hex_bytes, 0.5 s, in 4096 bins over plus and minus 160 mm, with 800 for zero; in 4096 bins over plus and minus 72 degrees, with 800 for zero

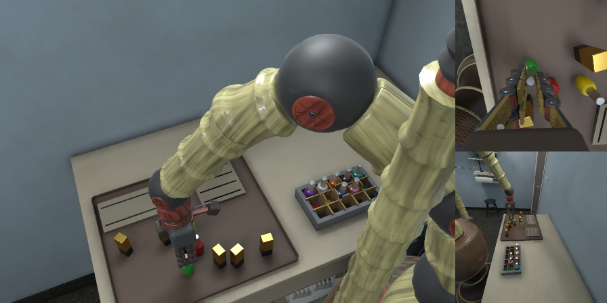R -132 927 470, -1 100 0, -37 0 93, 12. Base. Camera 1011, -3 76 65, 100 3 0

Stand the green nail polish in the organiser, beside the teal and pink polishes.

7F9809662800800800F14800800800
